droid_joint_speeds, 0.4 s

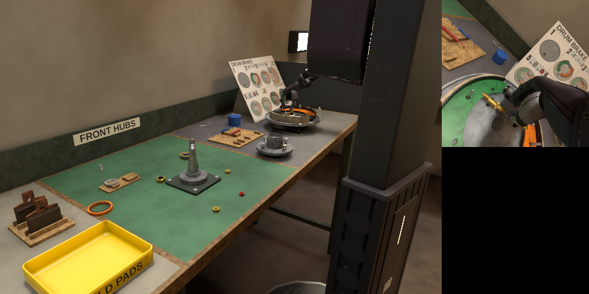R joints -2 49 -5 111 45 -59 6, 445 -294 89, 4 0 -100, 97 24 4, 15, tips 13 26 104, 20 53 105, 5 53 105, -8 34 55, -18 33 50. Torso joints 789. Base. Camera -380 765 412, 72 -59 -36, -64 -77 0

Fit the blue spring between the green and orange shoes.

[0.03, 0.08, 0.05, 0.12, 0.07, -0.12, 0.07, 0.81, 0.000, 0.000, 0.000, 0.000, 0.000, 0.000, 0.000, 0.000, 0.000, 0.000, 0.000, 0.000, 0.000, 0.000, 0.000, 0.000, 0.000, 0.000, 0.000]
